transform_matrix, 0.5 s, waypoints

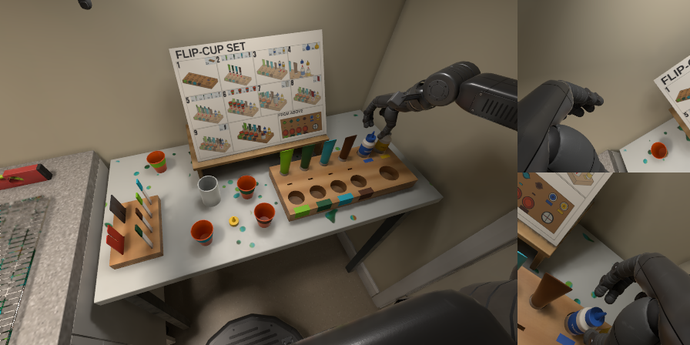R 480 -502 168, 0 -1 -100, 100 3 0, 38, tips 15 20 124, 24 73 125, 7 73 125, -10 40 66, -22 39 59. L 583 91 513, 0 0 -100, -100 0 0, 96, tips 15 12 123, 21 -106 124, 4 -106 125, -13 -107 122, -28 -104 102. Base. Head -17 50. Camera 71 -26 617, 61 -19 -77, -29 -96 0
right matrix: -0.030 1.000 0.002 0.480 1.000 0.030 -0.008 -0.502 -0.008 0.002 -1.000 0.168; gripper: 0.038; thumb: 0.015 0.020 0.124; index: 0.024 0.073 0.125; middle: 0.007 0.073 0.125; ring: -0.010 0.040 0.066; little: -0.022 0.039 0.059
left matrix: 0.001 -1.000 -0.001 0.583 -1.000 -0.001 0.000 0.091 0.000 0.001 -1.000 0.513; gripper: 0.096; thumb: 0.015 0.012 0.123; index: 0.021 -0.106 0.124; middle: 0.004 -0.106 0.125; ring: -0.013 -0.107 0.122; little: -0.028 -0.104 0.102
base: 0.000 0.000 0.000
head: -0.298 0.872

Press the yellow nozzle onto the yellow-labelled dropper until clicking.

right matrix: -0.036 0.999 0.001 0.421 0.999 0.036 0.002 -0.347 0.002 0.001 -1.000 0.141; middle: 0.006 0.073 0.125; little: -0.021 0.039 0.059
left matrix: 0.001 -1.000 0.000 0.582 -1.000 -0.001 0.001 0.092 -0.001 0.000 -1.000 0.513
head: -0.297 0.870
